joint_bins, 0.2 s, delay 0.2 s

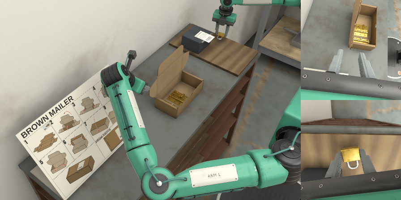R joints 116 53 -122 83 106 -82 103, 647 -429 878, -1 -1 -100, -98 -19 1, 39. L joints 85 50 -61 84 118 -90 -50, 641 248 1018, -1 -66 -75, -100 -1 1, 35. Torso joints 478. Base. Camera 84 925 1891, 41 -54 -74, -79 -61 0

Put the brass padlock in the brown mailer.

135 125 133 139 130 122 112 68 128 128 128 127 128 128 128 81 127 128 128 128
